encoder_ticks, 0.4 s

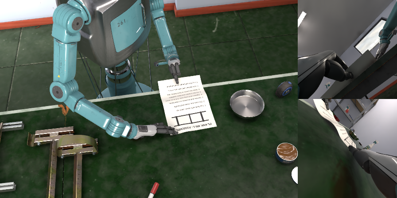R joints 9 31 -11 85 73 -45 -65, 476 -261 722, 25 12 -96, 63 74 26, 30, tips 55 104 75, 27 144 96, 4 153 102. L joints -5 16 -34 81 -2 43 8, 383 33 782, 72 -59 -37, -29 23 -93, 0, tips 15 -39 125, 16 -53 126, 6 -45 66. Torso joints 308. Camera 1008 -804 2078, -42 42 -81, 77 64 -7
2150,2398,1926,3020,2876,1541,1313,30,55,104,75,27,144,96,4,153,102,1990,2228,1665,2969,2030,2541,2142,0,15,-39,125,16,-53,126,6,-45,66,308

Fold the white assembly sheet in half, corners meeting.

2154,2398,1920,3017,2863,1537,1323,27,56,103,75,27,141,99,4,151,104,1997,2299,1642,3310,2035,2045,2176,0,16,-49,123,18,-44,124,6,-45,66,307
